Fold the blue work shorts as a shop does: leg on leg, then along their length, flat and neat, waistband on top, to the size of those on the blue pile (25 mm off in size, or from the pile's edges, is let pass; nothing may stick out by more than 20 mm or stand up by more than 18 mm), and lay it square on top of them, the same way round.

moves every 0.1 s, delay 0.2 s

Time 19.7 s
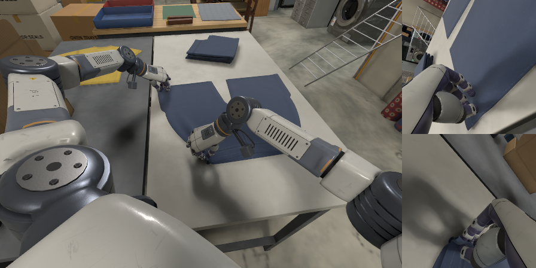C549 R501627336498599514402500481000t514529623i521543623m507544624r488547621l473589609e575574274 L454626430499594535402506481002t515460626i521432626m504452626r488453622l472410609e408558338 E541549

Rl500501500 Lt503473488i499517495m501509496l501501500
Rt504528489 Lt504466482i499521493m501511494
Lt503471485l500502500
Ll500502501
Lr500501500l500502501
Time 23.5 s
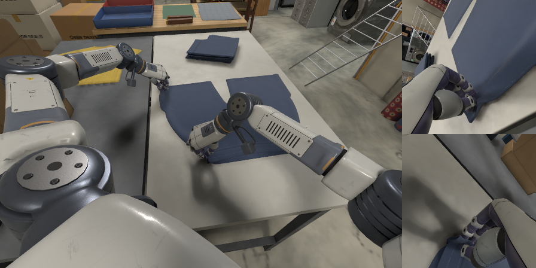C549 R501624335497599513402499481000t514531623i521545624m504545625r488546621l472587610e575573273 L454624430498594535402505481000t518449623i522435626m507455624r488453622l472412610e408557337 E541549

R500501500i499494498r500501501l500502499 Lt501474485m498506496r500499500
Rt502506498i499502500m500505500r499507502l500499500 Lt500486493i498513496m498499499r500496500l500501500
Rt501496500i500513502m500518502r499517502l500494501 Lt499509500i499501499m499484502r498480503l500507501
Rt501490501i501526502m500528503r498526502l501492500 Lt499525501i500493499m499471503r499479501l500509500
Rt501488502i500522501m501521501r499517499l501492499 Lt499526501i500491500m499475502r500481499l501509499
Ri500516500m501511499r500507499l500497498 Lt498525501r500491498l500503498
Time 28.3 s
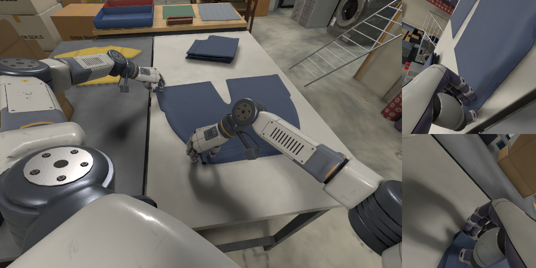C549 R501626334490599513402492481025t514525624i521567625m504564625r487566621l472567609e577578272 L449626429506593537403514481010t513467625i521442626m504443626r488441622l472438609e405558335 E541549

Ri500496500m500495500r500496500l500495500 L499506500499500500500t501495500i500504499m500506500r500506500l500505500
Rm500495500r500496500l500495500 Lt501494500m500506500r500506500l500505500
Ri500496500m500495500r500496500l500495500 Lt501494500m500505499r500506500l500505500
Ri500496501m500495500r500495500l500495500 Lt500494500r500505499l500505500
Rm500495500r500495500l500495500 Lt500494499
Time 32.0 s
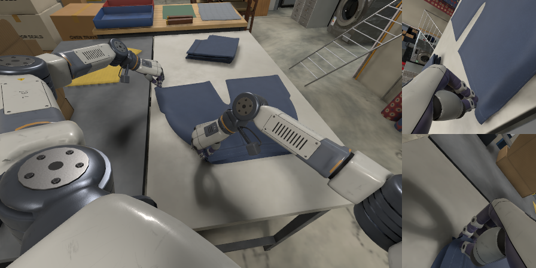C549 R501622334492599513402494481000t515535623i522547625m503546625r487546622l473549609e578574272 L451619429503594535402510481000t516452624i522445627m505453625r488451621l473449609e405556335 E541549

Li500505498m499497501
L499501500500500501500t499504500i500502499m499494502r499497501l499498500
L499502500t499514502i500489502m499485503r499491501l499493501
L500502501499500501500t499523501i501484500m499481502r500480501l499484501
L500503501498500501500t500522500i500483499m500484500r501484500l499483500
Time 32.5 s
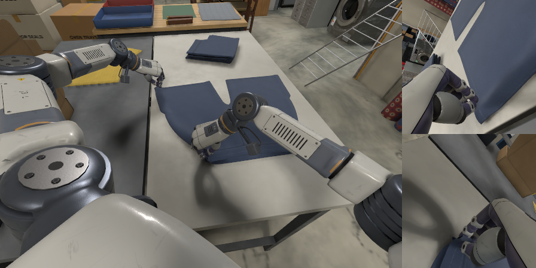C549 R501622334492599513402494481000t515535623i522547625m503546625r487546622l473549609e578574272 L451620429502594535402509481000t515455623i522446626m504450625r487448622l472446609e405556335 E541549

L500503501i499489498m500488499r501492499l501487499
L499503501499500501500r500495499l501493499
L499502501499500501500i499498500
Lt500500501
Li500501500m501500500
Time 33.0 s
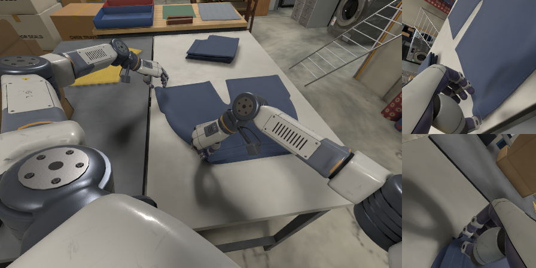C549 R501622334492599513402494481000t515535623i522547625m503546625r487546622l473549609e578574272 L450621429501595532402507481037t514479623i521427626m503428626r488429621l472426609e406557336 E541549

Lt501499501
hold
L500501500
L500504500
L500507501
L500509501
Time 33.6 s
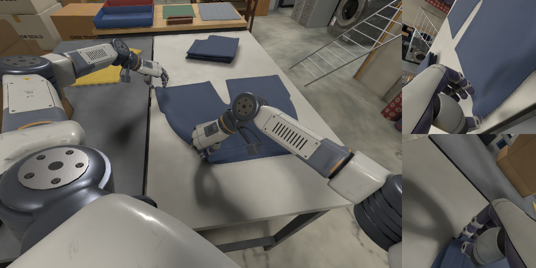C549 R501622334492599513402494481000t515535623i522547625m503546625r487546622l473549609e578574272 L450621429501595532402507481036t515479625i521428626m504428626r488427621l472426609e407557336 E541549

L500509501
L500510500
L500509500
L500506501499500500500
L500505501
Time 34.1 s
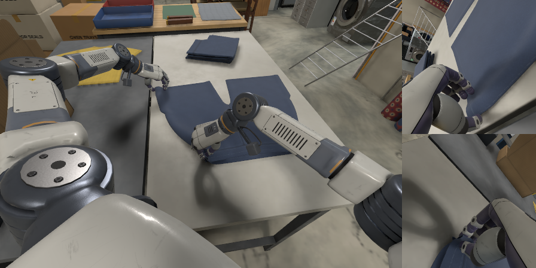C549 R501622334492599513402494481000t515535623i522547625m503546625r487546622l473549609e578574272 L450626430501595532402507481036t515479625i521428626m504428626r488427621l472426609e408559337 E541549

hold
R500500501
L500505501500501500500
hold
Lt500499500i500503499m500502500r500501500l500501500
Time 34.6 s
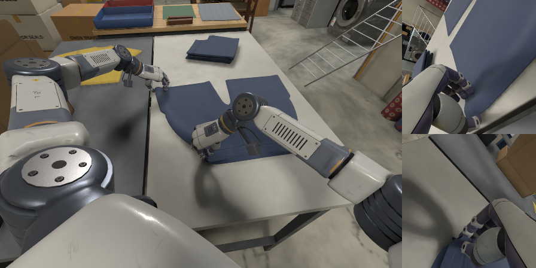C549 R501622334492599513402494481000t515535623i522547625m503546625r487546622l473549609e578574272 L450627430500595531402507481036t515478624i521428626m504428626r488427621l472426609e409559338 E541549

Lt500495500i500507500m500506500r500504500l500505500
Li500506500
Lt500495500i500505500m500506500r500504500l500505500
Lt501495500i500507500m500506500r500504500l500505500
Lt501494500m500506500r500504500l500505500
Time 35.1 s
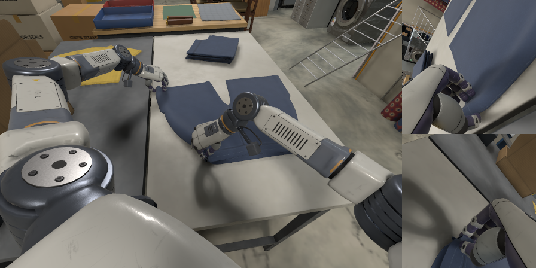C549 R502622334492599513402494481000t515535623i522547625m503546625r487546622l473549609e578574272 L450627430500595532402507481028t514476625i521432626m504433626r488431621l472430609e409559338 E541549

L499505500t501494500i500508500m500506500r500504500l501505500
Lt501494500i500502499m500506500r500504500l501506500
Lt500494500m500506500r500504500l500505500
Lt500494500m500506500r500504500l500505500
Lt500494499m500507499r500504500l500505500
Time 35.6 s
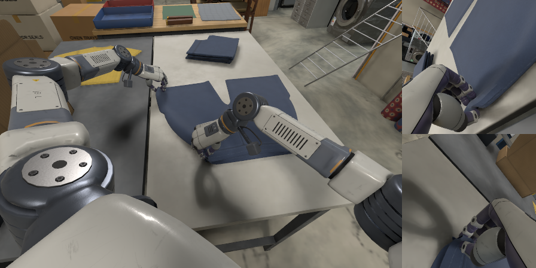C549 R501622334492599513402494481000t515535623i522547625m503546625r487547622l473549609e578574272 L451627430501595532402508481015t515469625i521436626m504441626r488437621l473437609e409559338 E541549

Lt500493500m500507499r500504500l500505500
Lm500507499r500504500l500505500
Lt501494500m500506499r500505500l500505500
Lt501491499r500505500l500506500
Lt501489497i500504499m501505497r500505500l500501500
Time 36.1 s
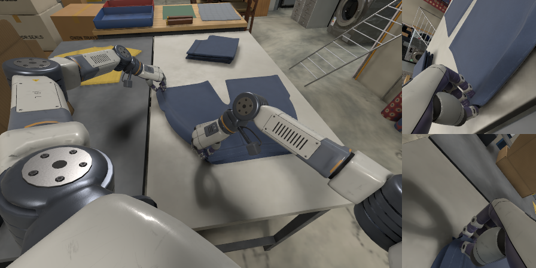C549 R501622334492599513402494481000t515535623i522547625m503546625r487546622l473549609e578574272 L450627430501595532402507481006t514463626i521436626m504448627r488443621l472446609e409559338 E541549

Lt503477491i499511497m501509495r500504500
Lt504467484i499517494m502513493
Lt504468483i499517494
hold
Li499514495
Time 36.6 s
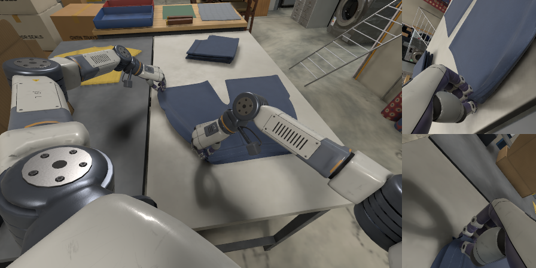C549 R501622334492599513402494481000t515535623i522547625m503546625r487546622l473549609e578574272 L450627430501595532402507481000t517455624i521440624m507448627r488450621l472448609e409559338 E541549

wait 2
L500502500
L500498500
L501493500
L502488500t500474486i499512495
L502486501t499481492i499508498m496511495
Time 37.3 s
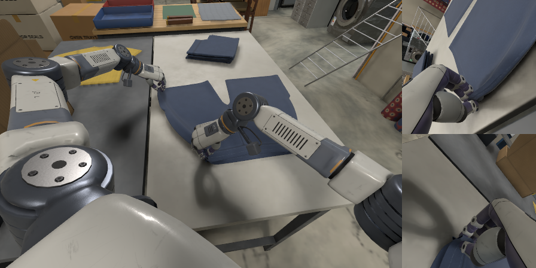C549 R502622334492599513402494481000t515535623i522547625m503546625r487546622l473549609e578574272 L451626430501595531402507481000t519455624i522440625m509448627r488450621l472448609e409559338 E541549

L502486501t498487495i499505499m496509496
L501489500
L501492500499499500500i499506498m500508496r500501500l501501500
L501496500
L501498500500500500500
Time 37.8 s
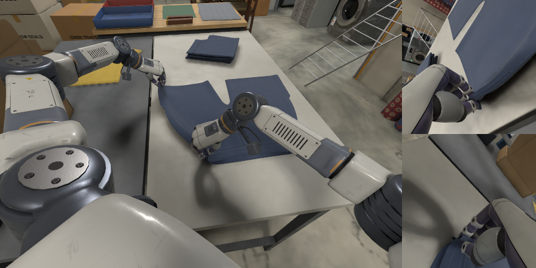C549 R502622334492599513402494481000t515535623i522547625m503546625r487546622l473549609e578574272 L451620430500595531402507481000t518455624i521439625m504449627r488450621l472448609e408557337 E541549

hold
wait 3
R500498500 L501495502
R501495500500500499500 L502488503501499501500
R501492500 L505481504
R502490500500500499500 L508476505501499502500
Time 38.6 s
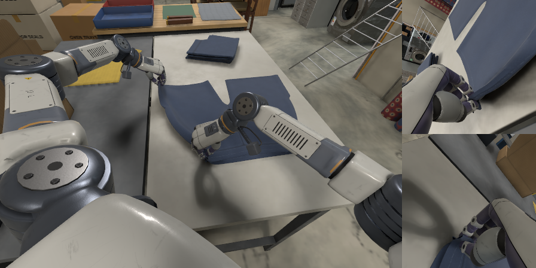C549 R502622334492599513402494481000t515535623i522547625m503546625r487546622l473549609e578574272 L452618430500595531402506481000t518455624i521439625m503450627r488451621l473449609e408557337 E541549

R502490500 L511474506501499502500
R503491501 L513475506501499501500
R503491501500500499500e501498500 L515476506501498501500e506493505
R503490500e502493501 L516477505
R502491500e503489501 L517476505502499501500
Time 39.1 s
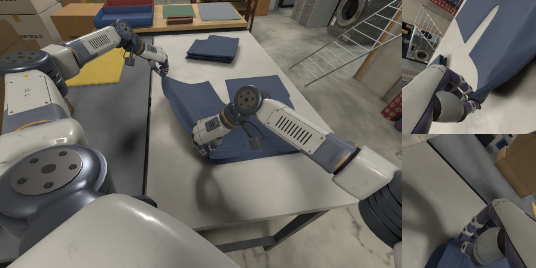C549 R503617334493599513402496481000t515535623i522547625m503546625r487546622l473549609e579571272 L456606433497594533402504479000t518455624i521439625m503450627r488451621l473449609e409555338 E541549

R503492500e503493500 L516478505502499502500
R504492500501500500500e503497500 L518479505502499502500
R504492500e504496499 L520480505501499501500
R504493500 L521481504501498501500
R503493500 L522482504502498501500
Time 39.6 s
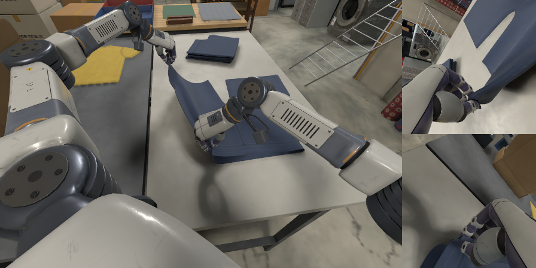C549 R504612334494599513402497481000t515535623i522547625m503546625r487546622l473549609e580568272 L465594436494593535403502477000t518455624i521439625m503450627r488451621l473449609e414552341 E541549

R504493500 L523483504502499501500
R504493500e504492499 L523483504501499501500
R504494500e504488500 L523483505501499501500
R504494500501500500500e504489500 L523484505502499501500
R504494501e504492499 L524485504502499501500
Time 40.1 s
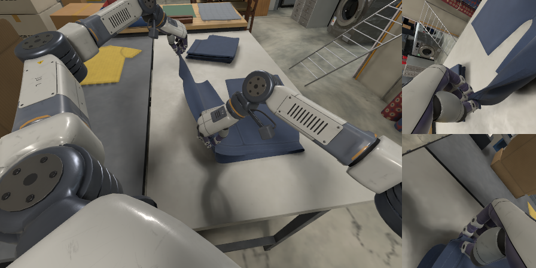C549 R506609335494599514402497481000t515535623i522547625m503546625r487546622l473549609e582565272 L476585438492593537403501475000t518455624i521439625m503450627r488451621l473449609e421549345 E541549

R504494500 L524485503501499501500
R503496500 L519488503
R502497500 L513491503501499501500
L507495501
R500499500 L502498500
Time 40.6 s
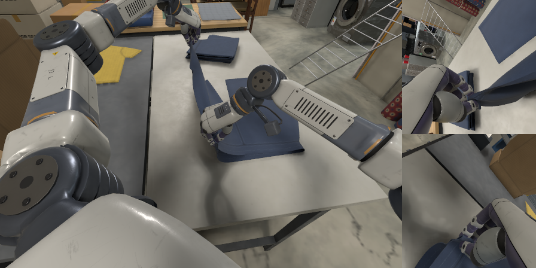C549 R508605335494599514402497481000t515535623i522547625m503546625r487546622l473549609e584561272 L489576440489592539404500473000t518455624i521439625m503450627r488451621l473449609e429546349 E541549

hold
hold
hold
B501499499
B506495499
B514488500
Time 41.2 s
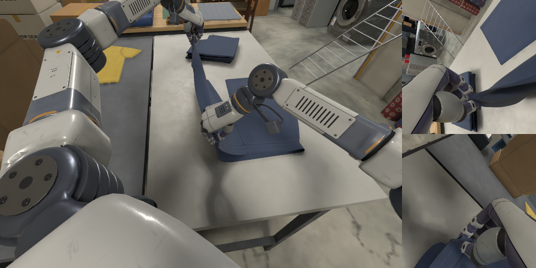C549 R509605335494599514402497481000t515535623i522547625m503546625r487546622l473549609e584561272 L491575441488591539404500472000t518455624i521439625m503450627r488451621l473449609e431546350 E541549

B524479500
B534471500
B541466500
B545462500
B547460500
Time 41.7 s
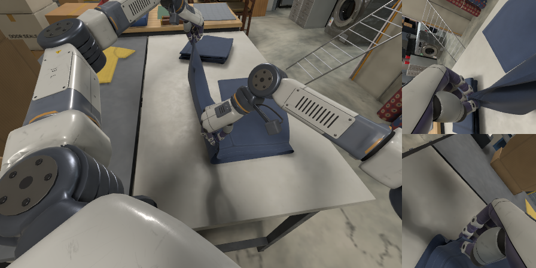C549 R509605335494599515402497481000t515535623i522547625m503546625r487546622l473549609e584561272 L491575441489591539404500472000t518455624i521439625m503450627r488451621l473449609e432546350 E541549

B548460501
B546461500
B542464500
B535470500
B527477500
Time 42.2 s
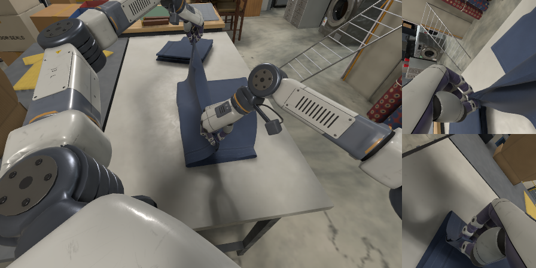C549 R509605335494599514402497481000t515535623i522547625m503546625r487546622l473549609e584561272 L491575441488591539404500472000t518455624i521439625m503450627r488451621l473449609e431546350 E541549

B518485500
B509492500
hold
hold
hold
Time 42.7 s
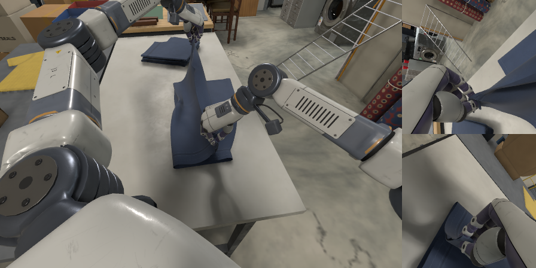C549 R508605335494599514402496481000t515535623i522547625m503546625r487546622l473549609e583561272 L490575441488591539404499472000t518455624i521439625m503450627r488451621l473449609e430545350 E541549

hold
hold
B500500500
hold
hold
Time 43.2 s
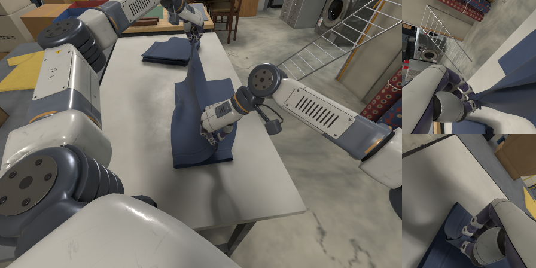C549 R509605335494599514402497481000t515535623i522547625m503546625r487546622l473549609e584561272 L491575441488591539404500472000t518455624i521439625m503450627r488451621l473449609e431546350 E541549

hold
hold
hold
hold
hold
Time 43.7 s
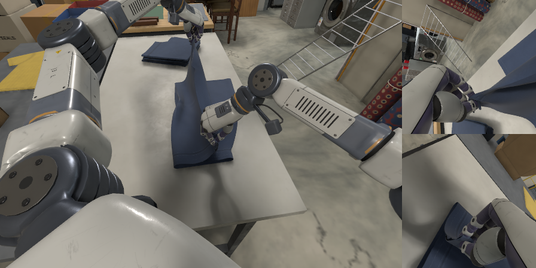C549 R509605335494599514402497481000t515535623i522547625m503546625r487546622l473549609e584561272 L491575441488591539404500472000t518455624i521439625m503450627r488451621l473449609e431546350 E541549

hold
hold
R501501500 L504503501
R501502501500500501500 L509506502501499501500
R503504501500500502500 L515511504501498501500
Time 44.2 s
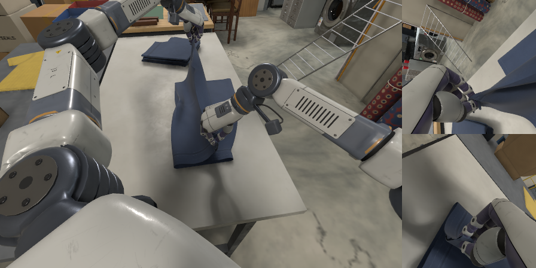C549 R509605335494599514402497481000t515535623i522547625m503546625r487546622l473549609e584561272 L491575441488591539404500472000t518455624i521439625m503450627r488451621l473449609e431546350 E541549

R504504501500500503500 L519514504501498501500
R504505501500500503500 L520515505502498501500
R504505502500500503500 L520515505502498502500
R504505502500500502500 L519515504502498502500
R504505501500500502500 L520516504502498501500
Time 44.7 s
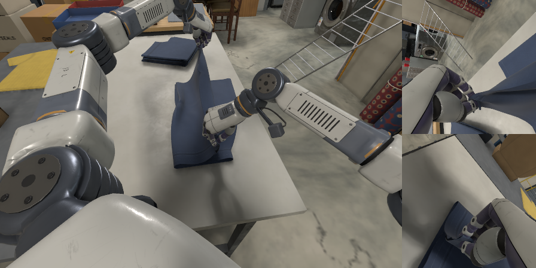C549 R510607336490598514402493481000t515535623i522547625m503546625r487546622l473549609e584564271 L499582443485590541405499469000t518455624i521439625m503450627r488451621l473449609e436547352 E541549

R504506501500500503500 L520516504502498501500
R505506501500500503500 L519517504502498501500
R505506501500500503500 L518517504502498502500
R504506500500500503500 L518518503502498502500
R504506500500500503500 L518518503502498501500
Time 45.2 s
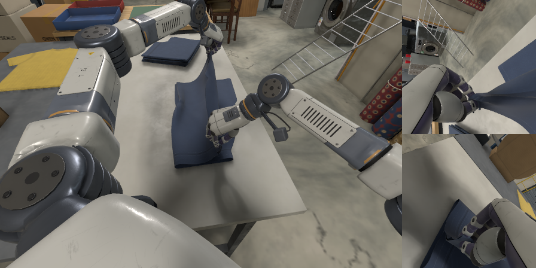C549 R512610336485598514403488481000t515535623i522547625m503546625r487546622l473549609e586568270 L510591445481588543406497465000t518455624i521439625m503450627r488451621l473449609e445549354 E541549

R504506501500500503500 L518517503502499501500
R504507500500501503500 L517518503e519504501
R504507500500501503500 L517519503501499502500
R505506500500500503500e503503498 L517519502
R504507500500500503500e503501499 L516520502502499502500
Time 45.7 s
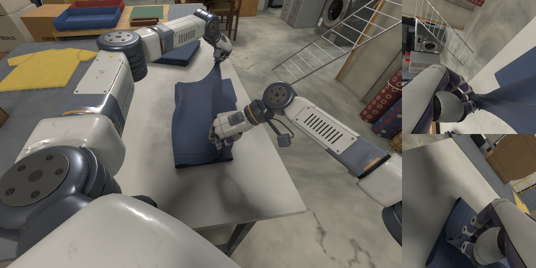C549 R514614337479597514403482481000t515535623i522547625m503546625r487546622l473549609e587572268 L519601447478587545407495463000t518455624i521440625m503450627r488451621l473449609e454553355 E541549

R505507500500500503500e504501498 L515520503
R505507500500500503500e503502498 L515520502501499501500
R504506500500500503500 L512516502501499501500
R502504500 L508511502
R501502499 L503506501
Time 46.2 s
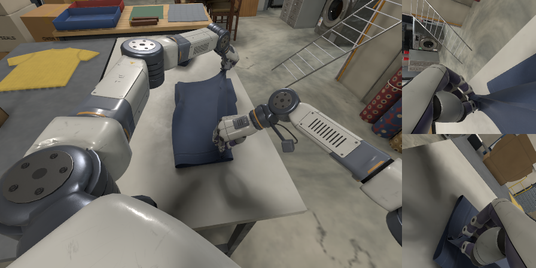C549 R516617337474596514405477481000t515535623i522547625m503546625r487546622l473549609e588573267 L527611448475585546408493461000t518455624i521440625m503450627r488451621l473449609e465557355 E541549

Lt499485494i500507498m501508496
Lt500482492i500509497m501509495
Lt500479490i499510496m501510495
Lt500476488i499512495m502510494
R500500500 Lt501473486i499514495m502510494
Lt502471484i499516494m502511494
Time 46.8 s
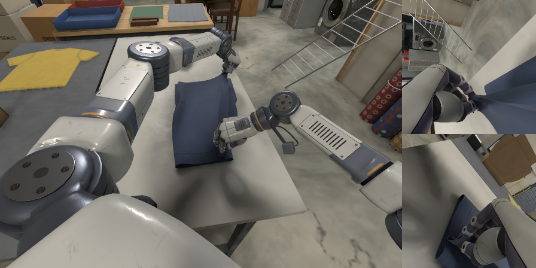C549 R517618337473595514405476481000t515535623i522547625m503546625r487546622l473549609e589574266 L528613448474585546408493461000t518455624i522440625m503450627r488451621l473449609e468558355 E541549

hold
hold
R501501500500500501500 L502503500501499501500
R502503500 L503506501
R504505501499500502500 L504509501500500501500
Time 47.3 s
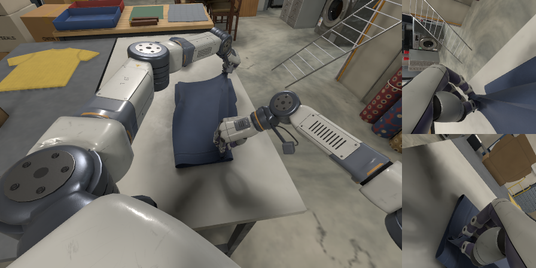C549 R517618337473595514405476481000t515535623i522547625m503546625r487546622l473549609e589574266 L528613448474585546408493461000t518454624i521439625m502452626r488451621l473449609e468558355 E541549

R504506501499500502500 L504511501500500501500
R504507501499500502500 L505513500500499502500
R505507500500500502500 L506513500t501474487i499514495m503509495
R505507501500500502500 L506513501500499501500t500482492i499510497m503506497
R505507501500500502500 L505512501501499501500t499488495i500507498m502505497
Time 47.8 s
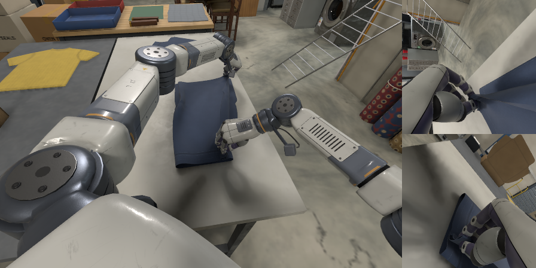C549 R518620338470595513406473481000t515535623i522547625m503546625r487546622l473549609e588577266 L530617449472584547409492460000t518454624i521439625m502452626r488451621l473449609e473561354 E541549

R503506501499500502500 L504510500501500501500t499484493i499509497m500507496
R502504500 L503507501500500501500t498486494i499508497m500507496
R501502500 L502504501t498488495i499507498m500506497
Lt499486494i500508498
Lt499483492i500510497m501507496
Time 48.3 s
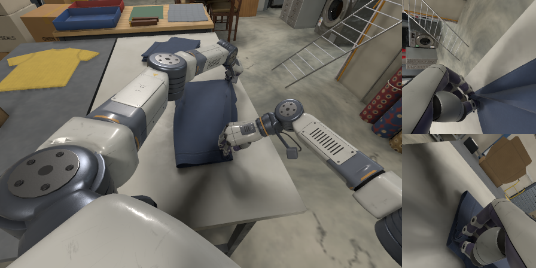C549 R520624338467593513407469481000t515535623i522547625m503546625r487546622l473549609e587580265 L532623449470583547409490459000t519454624i521439625m504451626r488451621l473449609e479564353 E541549

Lt499480490i499511496m502508496
Lt500476488i499513495m502509495
Rt504528488i497484492m502493496r500501500
Rt503518493i498493497m502500498r500507501l499505500 Lt499488493i499507497m500501497r499494501l498494501
Rt501500500i500511501m500514501r499519502l498513501 Lt497508499i500497499m500489500r500486501l497486501
Rt501489501i500521501m501521500r500518500l499520500 Lt497522501i500491500m500480500r500482501l498481500
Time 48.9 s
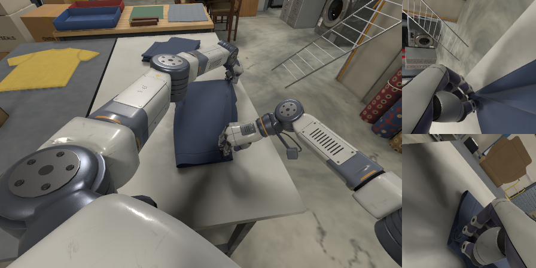C549 R520624338467594513407469481000t514535623i521548625m502546625r487547622l473549609e587580265 L533624449470583546409489459000t519454624i521439625m504452626r487451621l473449609e480565353 E541549

Rt501486502i499517500m501517501r501512499l500515500 L500500500t496524502i500490501m501483500r501488500l501486499
Ri499515500m501513500r501508499 Lm500487499r500492499
Rt500495501i500506500m501506500r500506500l501506499 Lt499506500m500495499r500495499l502496499
Rt500499500m500503500r500504500 Lm500498500
hold
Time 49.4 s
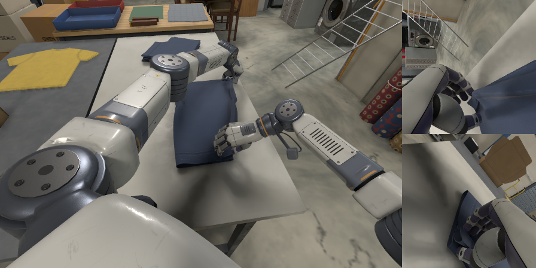C549 R520624338467594513407469481030t515524625i521569625m504569625r488568622l472569610e587580265 L533624449470583546409490459032t514478625i521430625m504430625r488432622l472429609e480565353 E541549

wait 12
L499500500
hold
hold
hold
R502496500 L503497500
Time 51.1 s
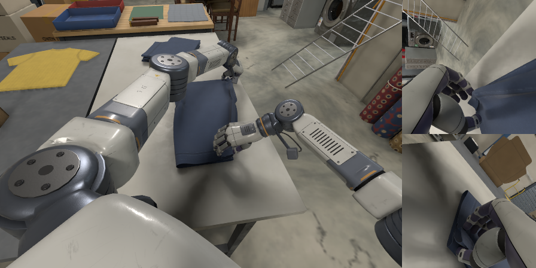C549 R520624338467594513407469482032t515523624i521570626m504571625r488571622l472573609e587580265 L533624449469583546409489459033t514477624i521429625m504430625r487429621l473427609e479565353 E541549

R504492500500501501500 L505492501
R506487500 L506487500
R507483500 L506483499
R507480499501500498500e508486501 L504481498
R507481498501500496500e510482499 L501482497500500499500
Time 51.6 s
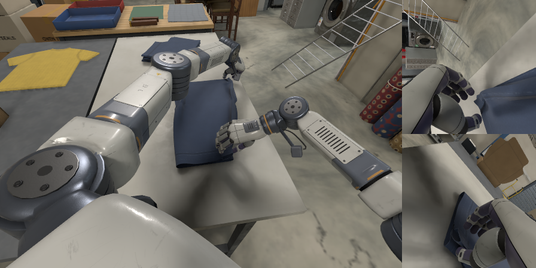C549 R522620338466593513407469482032t515523624i521570626m504571625r488571622l472573609e589579265 L535620449470583546409490459033t514477624i521429625m504430625r487429621l473427609e481563353 E541549

R507481497501500496500 L500483495500500498500
R507481496501500496500 L500483493
R507481496501500496500 L501483492500500499500e483485502
R507481496500500496500 L502483492501500499500
R506485496 L501486494
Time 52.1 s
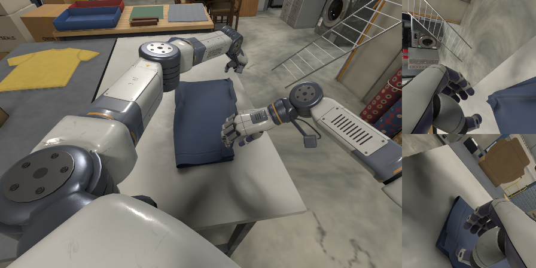C549 R526610337472595515405475482032t515523624i521570626m504571625r488571622l472573609e594571264 L536611446471584547409491459033t514477624i521429625m504430625r487429621l473427609e475558354 E541549

R504489497500500498500 L500490496500500499500
R502495498 L500495498
hold
R500500500
hold
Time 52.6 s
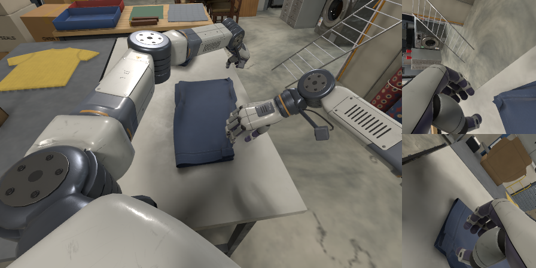C549 R529603335476596515404479482032t515523624i521570626m504571625r488571622l472573609e597566263 L536605444472584547409493459033t514477624i521429625m504430625r487429621l473427609e470553355 E541549

Lt509509500i500492500m500491500r500491500l500493500
Lt511523500i500486501m500488502r501487502l503494500
Lt510521501i500486501m500486502r501487501l502488498
Lt510522499i501486500m500486502r500486500l500488498
Lt510521496i501486499m500486501r499486499l498489498
Lt510521493i501486498m500486500r499486499l497489497
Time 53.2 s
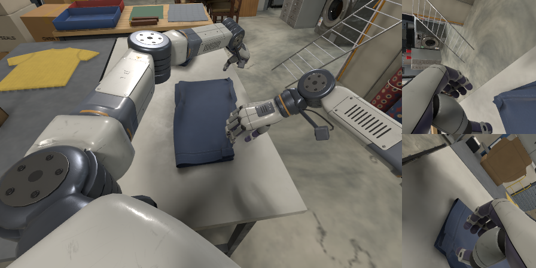C549 R529603335476596515404479482032t515523624i521570626m504571625r488571622l472573609e597566263 L536605444472584547409493459068t526499625i521415626m504416627r488416623l475417608e470553355 E541549

Lt512520490i501486497m500486499r499486498l497489496
Lt512517489i501487496m500486498r499486497l497489496
Lt513511490i501487495m500486497r499487496l497490495
Lt514507491i501487495m500486496r499487495l497490494
Lt513503493i501487494m500486495r499487494l497490494
